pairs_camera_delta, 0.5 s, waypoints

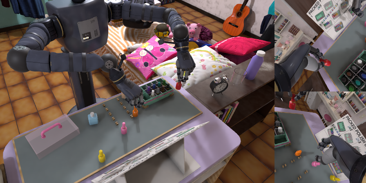R -18 51 926, -3 73 68, 92 28 -26, 24, tips 15 27 125, 23 66 125, 6 66 126, -10 40 66, -21 39 59. L 214 -65 1025, -1 74 67, -26 -65 71, 7, tips 15 -35 124, 24 -57 125, 6 -57 125, -10 -42 56, -22 -42 51. Base. Camera 831, 3 -73 -68

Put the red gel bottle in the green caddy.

R: position x=+0 y=+0 z=+0 grip=+1 thumb thumb_x=+0 thumb_y=+0 thumb_z=+0 index index_x=+0 index_y=+0 index_z=+0 middle middle_x=+0 middle_y=+0 middle_z=+0 ring ring_x=+0 ring_y=+0 ring_z=+0 little little_x=+0 little_y=+0 little_z=+0 | L: position x=-95 y=-59 z=+84 rotation rx=-0.6 ry=+20.9 rz=+20.1 grip=-7 thumb thumb_x=+0 thumb_y=-8 thumb_z=-2 index index_x=-2 index_y=+4 index_z=-2 middle middle_x=+0 middle_y=+4 middle_z=-1 ring ring_x=+0 ring_y=+0 ring_z=+0 little little_x=+0 little_y=+0 little_z=+0 | base forward=+0 left=+0 turn_left=+0.0
